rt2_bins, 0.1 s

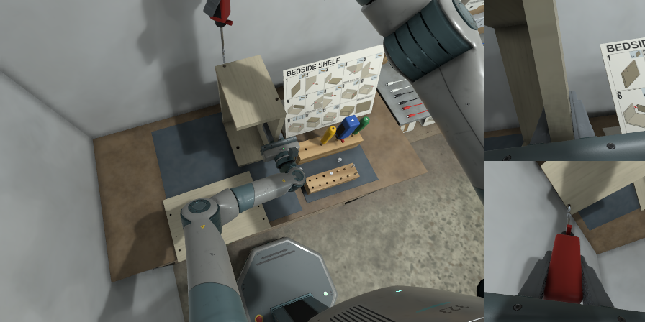R 832 71 1410, 29 35 -89, -77 64 0, 42. L 707 -51 1030, 100 0 0, 0 -100 0, 18. Base. Camera 292 183 1810, 33 -11 -94, -31 -95 0

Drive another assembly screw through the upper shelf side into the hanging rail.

0 128 128 126 128 128 128 193 128 128 128 128 128 128 255 128 128 128
